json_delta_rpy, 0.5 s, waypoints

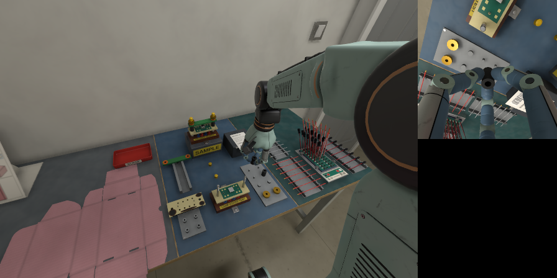R 386 -111 154, 1 0 -100, 100 1 1, 13, tips 0 -14 147, 13 7 147, -13 8 147. Base. Camera 61 181 611, 70 -26 -66, -34 -94 0

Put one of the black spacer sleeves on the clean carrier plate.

{"arm": {"position": {"x": -22.2, "y": 93.3, "z": 22.1}, "rotation": {"roll": 0.2, "pitch": 0.2, "yaw": 0.0}, "grip": 0.00, "thumb": {"thumb_x": 0.0, "thumb_y": 5.0, "thumb_z": -2.0}, "index": {"index_x": -6.1, "index_y": -4.0, "index_z": -3.1}, "middle": {"middle_x": 5.2, "middle_y": -3.1, "middle_z": -2.6}}, "base": {"forward": -0.1, "left": 0.1, "turn_left": 0.0}}
